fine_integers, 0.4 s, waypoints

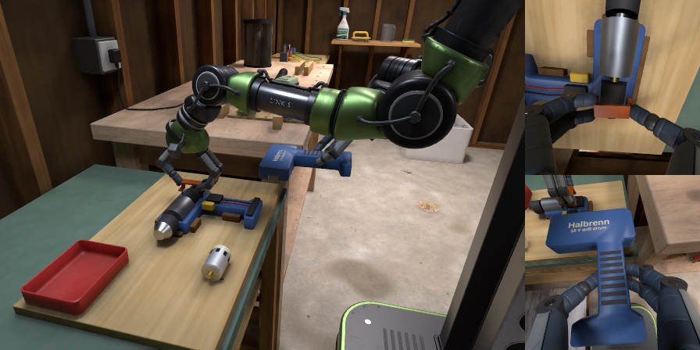R 349 22 892, 64 0 -77, 0 -100 0, 31, tips 0 -24 144, 12 24 146, -12 24 146. L 618 130 832, 0 0 -100, 100 1 0, 38, tips 0 28 129, 12 -27 130, -12 -28 131. Base. Camera 315 736 1183, 21 -88 -44, -97 -24 2
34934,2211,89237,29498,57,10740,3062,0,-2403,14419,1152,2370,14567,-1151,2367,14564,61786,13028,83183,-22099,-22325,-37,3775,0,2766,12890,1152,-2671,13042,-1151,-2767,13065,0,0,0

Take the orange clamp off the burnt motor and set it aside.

34911,2214,89266,29489,59,10762,1592,0,1729,12137,1152,-1499,12499,-1151,-1508,12443,55957,18385,85211,-19913,-24305,-43,2313,0,2344,12737,1152,-2343,12951,-1151,-2296,12951,-14,5,1
